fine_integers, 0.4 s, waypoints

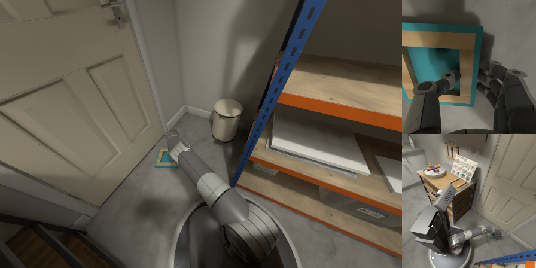R 703 307 46, 0 2 -100, -12 -99 -2, 35, tips 0 -30 175, 30 28 177, 0 28 178, -30 28 178. Base. Camera 19 150 1080, 67 -6 -74, -9 -100 0
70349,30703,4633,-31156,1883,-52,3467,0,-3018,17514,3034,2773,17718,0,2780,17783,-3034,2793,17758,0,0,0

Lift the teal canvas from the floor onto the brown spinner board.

69539,30359,7612,-31070,1096,-66,1976,0,-1085,16884,3034,1784,17447,0,1691,17497,-3034,1708,17471,2,0,3
